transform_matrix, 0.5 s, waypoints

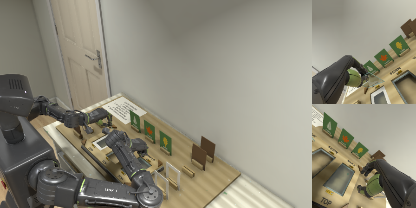R 453 -139 1018, 7 -1 -100, 100 2 7, 36, tips 15 21 125, 24 72 126, 6 72 125, -10 40 66, -21 40 59. L 481 130 1042, 49 5 -87, -87 4 -49, 0, tips 14 -39 125, 24 -50 126, 6 -53 125, -10 -43 56, -22 -42 51. Base. Camera -119 -916 1977, 55 61 -57, 74 -67 -2
right matrix: -0.018 0.997 0.068 0.453 1.000 0.019 -0.010 -0.139 -0.012 0.068 -0.998 1.018; gripper: 0.036; thumb: 0.015 0.021 0.125; index: 0.024 0.072 0.126; middle: 0.006 0.072 0.125; ring: -0.010 0.040 0.066; little: -0.021 0.040 0.059
left matrix: -0.013 -0.871 0.492 0.481 -0.998 0.042 0.049 0.130 -0.064 -0.490 -0.869 1.042; gripper: 0.000; thumb: 0.014 -0.039 0.125; index: 0.024 -0.050 0.126; middle: 0.006 -0.053 0.125; ring: -0.010 -0.043 0.056; little: -0.022 -0.042 0.051
base: 0.000 0.000 0.000

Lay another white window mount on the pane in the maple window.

right matrix: -0.006 1.000 0.021 0.466 1.000 0.006 -0.008 -0.253 -0.008 0.021 -1.000 1.031; ring: -0.010 0.040 0.065
left matrix: -0.005 -0.718 0.696 0.454 -0.996 0.066 0.060 0.044 -0.089 -0.693 -0.716 1.033; thumb: 0.017 -0.053 0.120; index: 0.022 -0.043 0.123; middle: 0.006 -0.049 0.123; little: -0.021 -0.041 0.051
